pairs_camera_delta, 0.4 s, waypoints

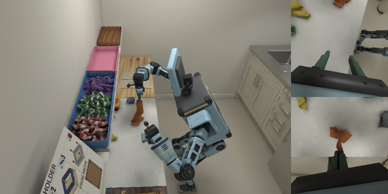R -51 24 1787, 2 87 50, -18 -49 85, 3. L 23 305 1480, -7 45 89, 99 -7 11, 60. Base. Camera 1348, 2 -78 -62

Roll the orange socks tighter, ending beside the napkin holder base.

R: position x=-3 y=-6 z=+24 rotation rx=-2.0 ry=+0.4 rz=-0.1 grip=+2 | L: position x=+0 y=+0 z=+0 | base forward=+0 left=+0 turn_left=+0.0
